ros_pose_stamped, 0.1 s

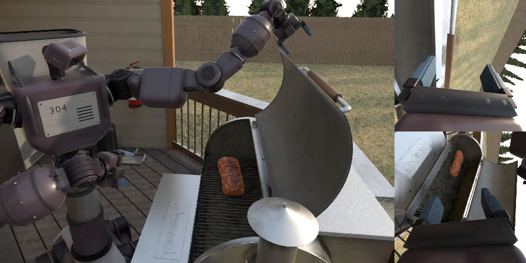R 425 55 1235, -33 84 -43, -16 40 90, 80. L 498 813 1567, 36 62 -70, 52 49 70, 94. Camera 1159 -253 1728, -70 57 -43, 63 77 1
right_pose: {position: {x: 0.4251, y: 0.0548, z: 1.2350}, orientation: {x: 0.158, y: -0.832, z: -0.523, w: 0.099}}
right_gripper: {position: 0.0802}
left_pose: {position: {x: 0.4976, y: 0.8132, z: 1.5667}, orientation: {x: 0.329, y: 0.861, z: 0.383, w: 0.060}}
left_gripper: {position: 0.0939}

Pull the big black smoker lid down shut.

right_pose: {position: {x: 0.4252, y: 0.0549, z: 1.2350}, orientation: {x: 0.158, y: -0.832, z: -0.522, w: 0.099}}
left_pose: {position: {x: 0.5141, y: 0.8456, z: 1.5486}, orientation: {x: 0.327, y: 0.861, z: 0.386, w: 0.061}}
